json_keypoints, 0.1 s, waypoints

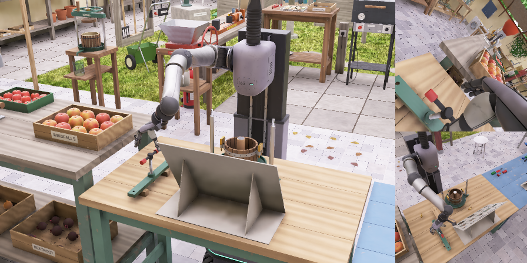R 621 -216 168, 0 1 -100, 0 -100 -1, 81, tips 13 -11 103, 18 89 104, 3 89 105, -11 90 102. Base. Camera 1987 661 938, -82 -40 -40, -43 90 -2
{"arm": {"points": [620.7, -216.6, 288.4, 621.5, -165.7, 168.6, 621.1, -266.3, 168.1], "thumb": [12.9, -10.6, 103.1], "index": [18.0, 89.0, 104.1], "middle": [3.2, 89.3, 105.3], "ring": [-10.7, 89.5, 102.0]}, "base": [0.0, 0.0, 0.000]}

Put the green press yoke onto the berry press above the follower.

{"arm": {"points": [620.4, -216.5, 287.3, 621.0, -168.2, 167.5, 620.8, -263.8, 167.1], "thumb": [12.9, -1.3, 104.1], "index": [18.0, 80.6, 105.1], "middle": [3.2, 82.5, 105.3], "ring": [-10.7, 83.6, 102.3]}, "base": [0.0, 0.2, 0.000]}
